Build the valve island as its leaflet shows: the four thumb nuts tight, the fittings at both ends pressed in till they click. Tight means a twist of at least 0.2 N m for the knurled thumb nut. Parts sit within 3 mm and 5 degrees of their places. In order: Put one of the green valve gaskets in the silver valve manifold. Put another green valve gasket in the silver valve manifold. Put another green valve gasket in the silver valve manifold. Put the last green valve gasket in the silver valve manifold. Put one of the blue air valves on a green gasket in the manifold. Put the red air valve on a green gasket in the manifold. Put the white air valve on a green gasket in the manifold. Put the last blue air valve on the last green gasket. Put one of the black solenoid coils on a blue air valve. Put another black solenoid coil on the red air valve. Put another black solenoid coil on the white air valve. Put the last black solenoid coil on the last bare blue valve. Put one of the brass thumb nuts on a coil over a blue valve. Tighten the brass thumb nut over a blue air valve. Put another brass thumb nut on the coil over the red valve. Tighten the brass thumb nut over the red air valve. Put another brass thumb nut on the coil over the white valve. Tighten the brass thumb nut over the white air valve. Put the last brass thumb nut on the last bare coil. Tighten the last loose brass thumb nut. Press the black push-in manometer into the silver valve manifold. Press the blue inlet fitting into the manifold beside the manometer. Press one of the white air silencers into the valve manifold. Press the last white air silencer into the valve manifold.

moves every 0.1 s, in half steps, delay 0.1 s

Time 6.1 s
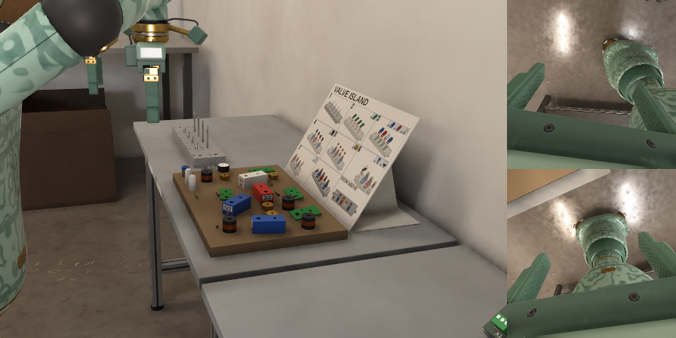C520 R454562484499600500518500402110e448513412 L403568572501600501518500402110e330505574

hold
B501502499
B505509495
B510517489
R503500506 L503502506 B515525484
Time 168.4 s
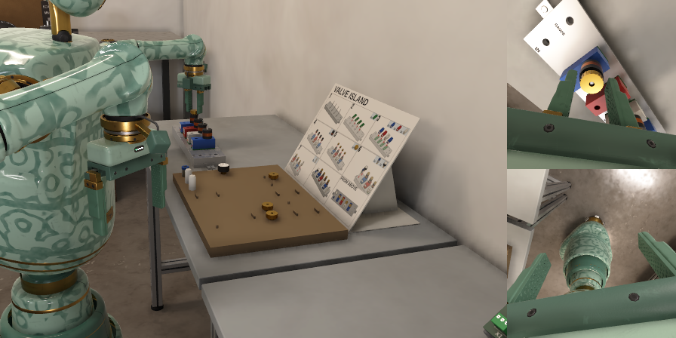C520 R454590431499600500445500416110e405551381 L449612696501600500594499467036e388557656

L498498499500422500500
L500498500500452500464
L500500500500478500500
hold
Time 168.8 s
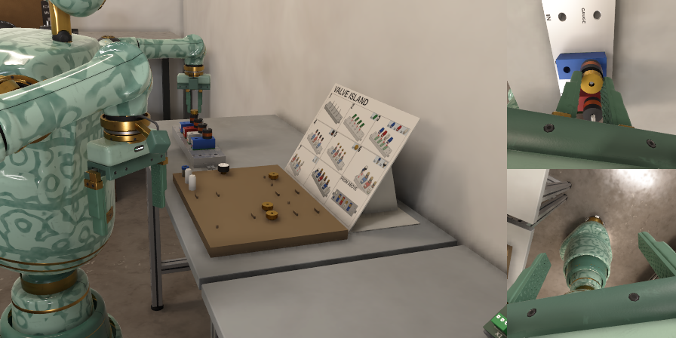C520 R454590431499600500445500416110e405551381 L449612696501600500600499508024e389556656

hold
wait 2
L498500499500546500500
L498500499500592500500e498514499
L498500499500608500500
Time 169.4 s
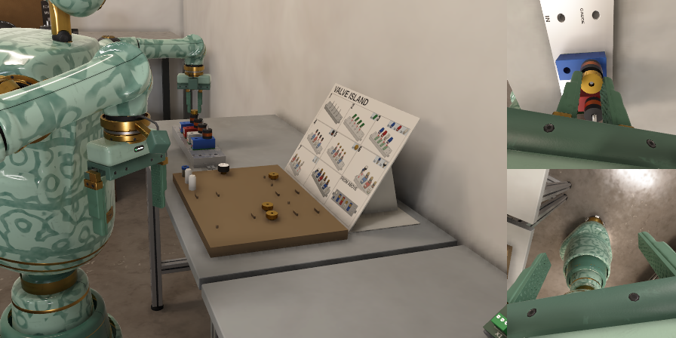C520 R454590431499600500445500416110e405552381 L449612696501600500599499484024e389557656

L498500499500610500500e502520501
L498500499500610500500
L498500499500610500500
L498500499500610500500e502518501
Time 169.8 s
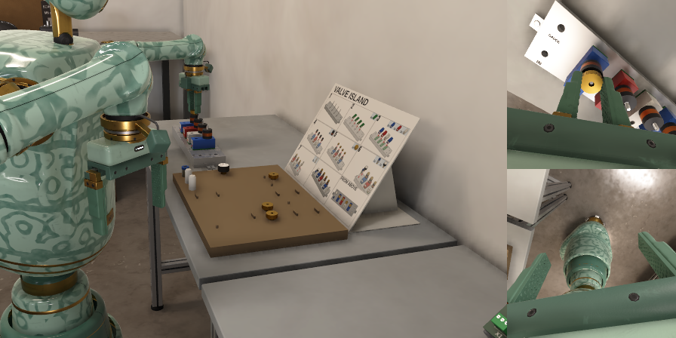C520 R454590431499600500445500416110e405552381 L449612696501600500563500422024e388560656

L498500499500608500500
L498500499500610500500
L498500499500610500500e502516501
L498500499500608500500
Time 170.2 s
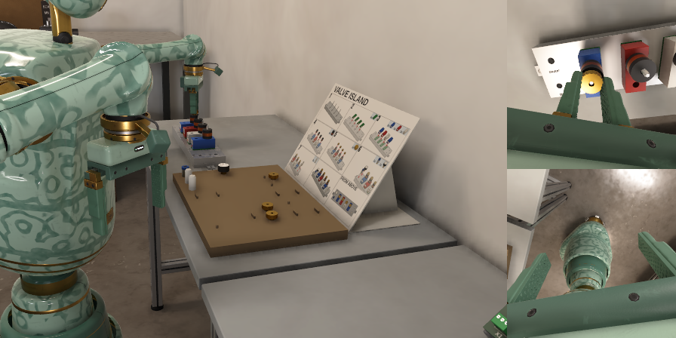C520 R454590431499600500445500416110e405552381 L449612696501600500474500404024e389564656

Re500498500 L498500499502608501500e503518499
L498500499502608501500
L498500499500610500500e504520498
L498500499500610500500
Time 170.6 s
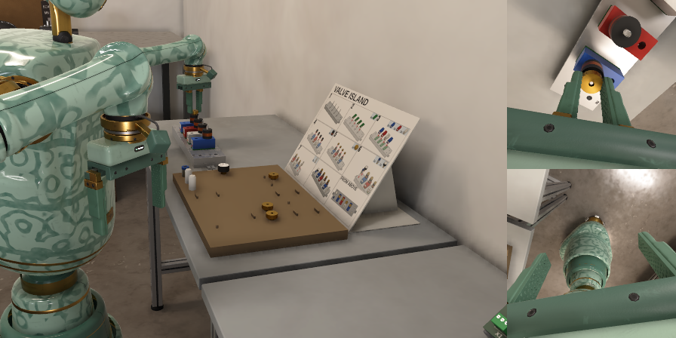C520 R454590431499600500445500416110e405551381 L449612696501600500411501454024e390568655

L498500499500606500500
L498500499500592500500e504518498
L498500499500574500500
L498500499500554500500
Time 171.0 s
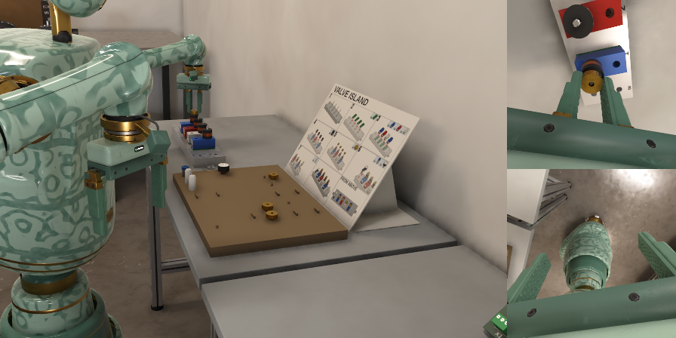C520 R454590431499600500445500416110e405551381 L449612696501600500404501526024e390571655

L498500499500536500500
L498500499500518500500
hold
hold
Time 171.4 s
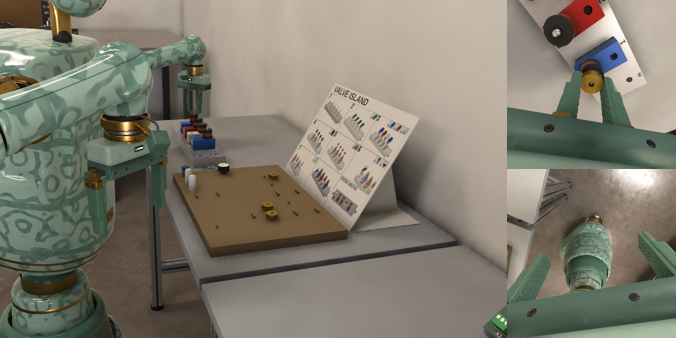C520 R454590431499600500445500416110e405551381 L449612696501600500411501546024e391571655

L498500499500502500514
hold
L500498500500502500500
hold
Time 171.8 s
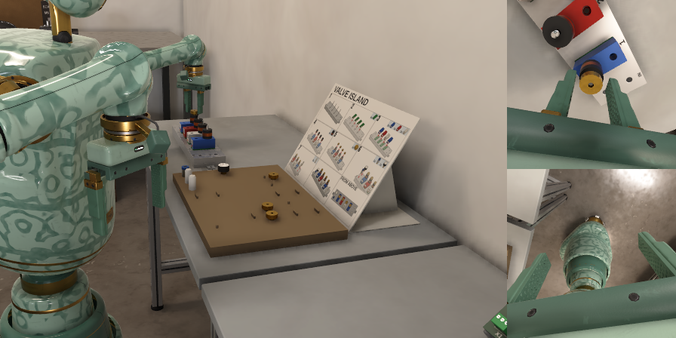C520 R454590431499600500445500416110e405551381 L449612696501600500412501547038e390571655

L500496500
L502484497
L509472487
L526472457
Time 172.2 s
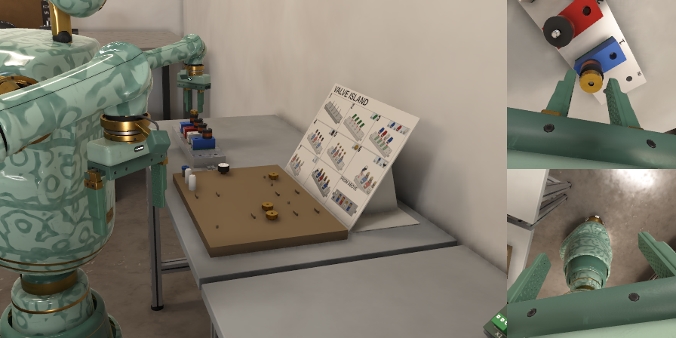C520 R454590431499600500445500416110e405551381 L449610695501600500412501547038e391570655

L543480428500500500503e508492503
L556490408
L564496396
L567500391497498501500
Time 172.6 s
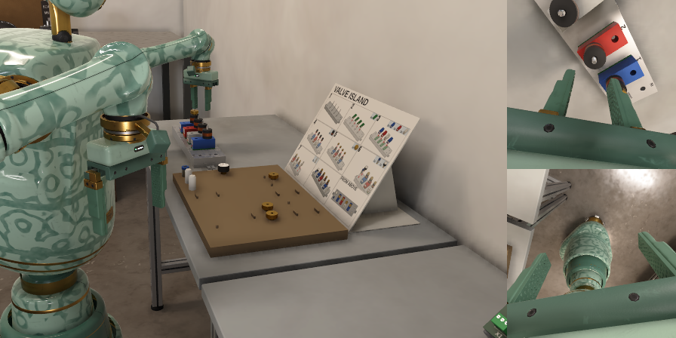C520 R454590431499600500445500416110e405551381 L460606679501600500412501547041e393567656

L568500389
L568500389498498499500
L568500389
L568500389
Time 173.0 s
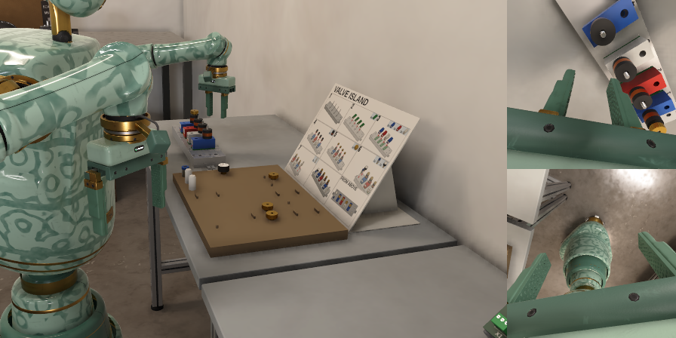C520 R454590431499600500445500416110e405551381 L475606655501600500411500546041e405561657

L567504391
L567510391
L567514391498498499500e596472482
L567518391e597470473
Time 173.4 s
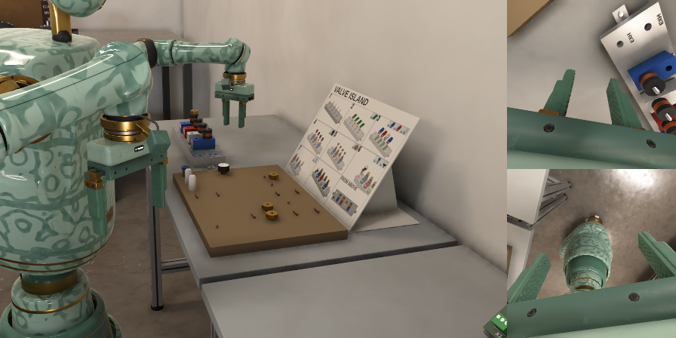C520 R454590431499600500445500416110e405551381 L490608631500600500411500546041e424555655

L567522391e599472462
L568526394
L567526395498498499500
L562526399
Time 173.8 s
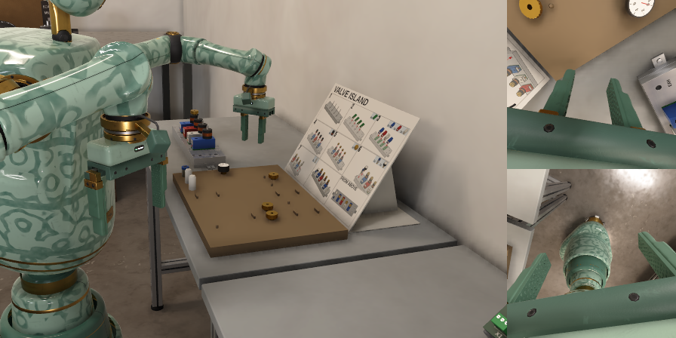C520 R454590431499600500445500416110e405551381 L505613608500600500411500545041e447550644

L555522409
L541516434
L526508460
L511504483
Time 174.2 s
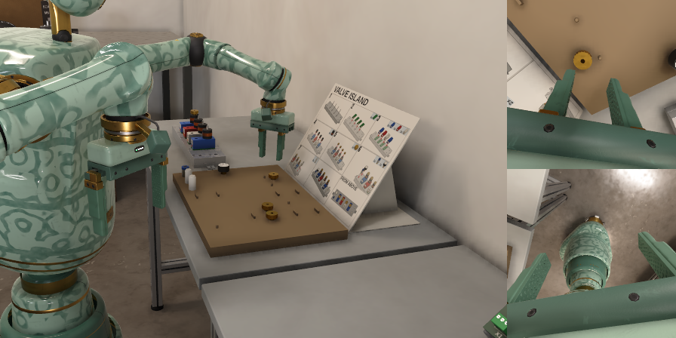C520 R454590431499600500445500416110e405551381 L515617590500600500410500545041e460551634

L503500495
hold
hold
L500504500500466500500e501492498
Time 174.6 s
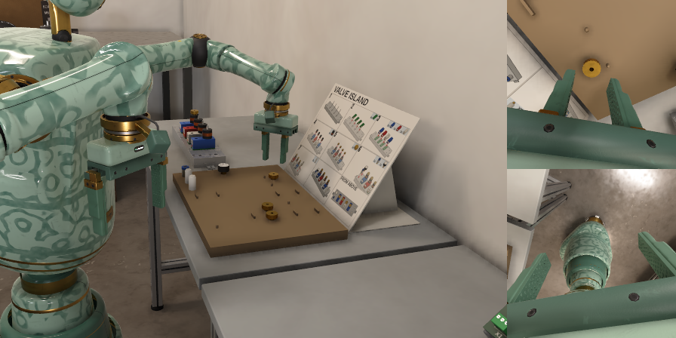C520 R454590431499600500445500416110e405551381 L516618589500600500410501544041e460551634

L500508500500430500500
L500510500500414500500
L499510502500406500500
L499510502500404500500e501482496
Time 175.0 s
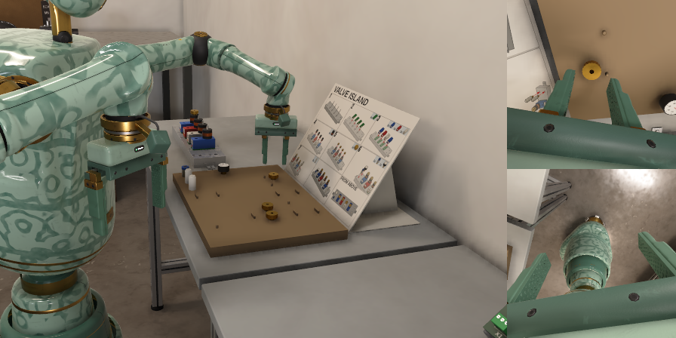C520 R454590431499600500445500416110e405551381 L516620589500600499401500484041e461549633

L500514500500412500500
L500524500500446500500
L497536501500480500500
L499534502
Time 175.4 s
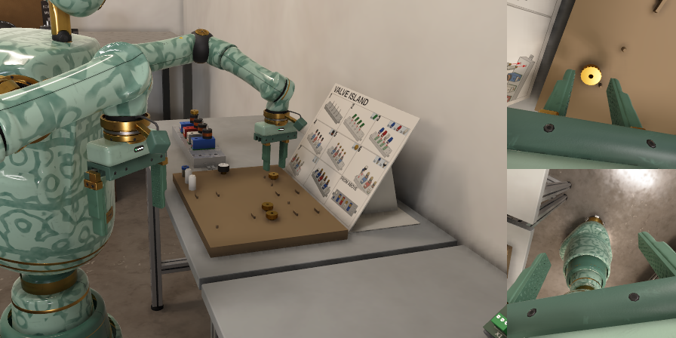C520 R454590431499600500445500416110e405551381 L516625589500600500417500444041e462549632

L500524500500502500460
hold
L498502499
hold
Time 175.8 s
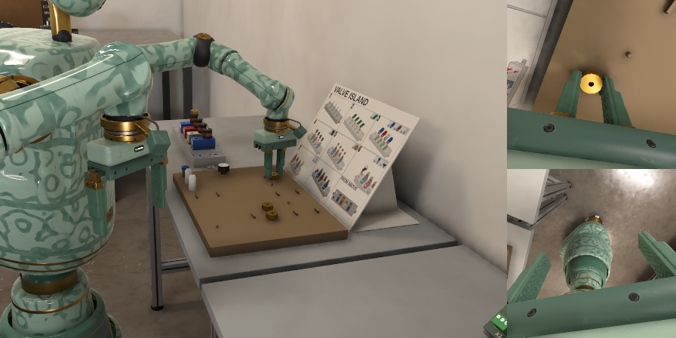C520 R454590431499600500445500416110e405551381 L516629589500600500417500445026e462550631

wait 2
L500486500
L499466502500498500500
L491440511500490500500
L482426524500476500500
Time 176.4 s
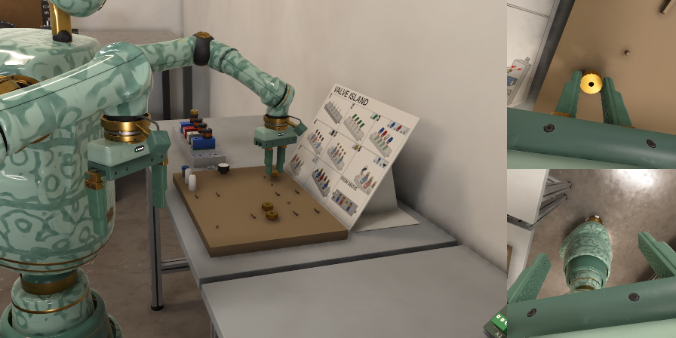C520 R454590431499600500445500416110e405551381 L516624590501600500418500443026e460547633

L462436554500446500500
L444458581500416500500
L434470596499402502500
L432472599499400502500e404522561
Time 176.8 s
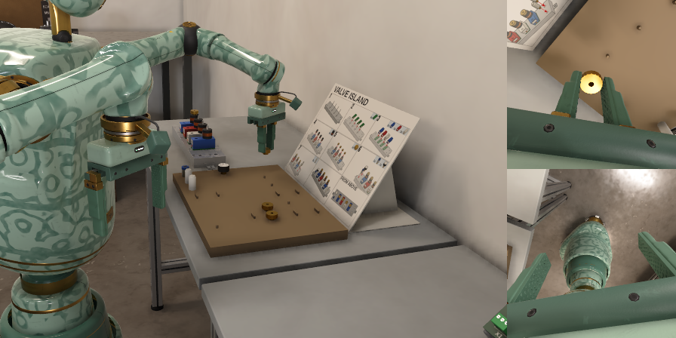C520 R454590431499600501445500416110e405551381 L509612600502600499445501417026e450543641

L432474599501400503500e402538555
L431476601501398503500
L430478602501398503500
L430482602501400503500
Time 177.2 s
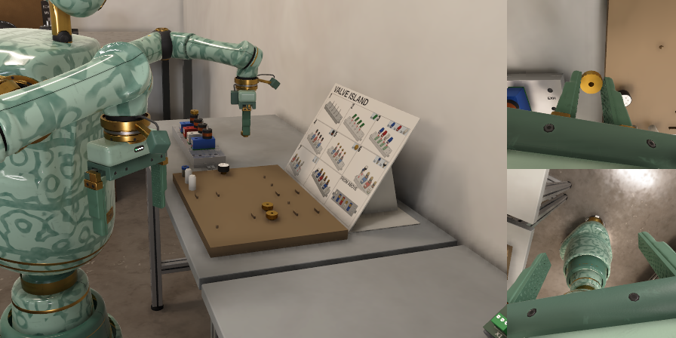C520 R454590431499600501445500416110e405551381 L494607622502600499518499402026e428550653

L431488601501398503500
L430492602502398501500
L429496604502398501500
L429498604501398503500e436542496
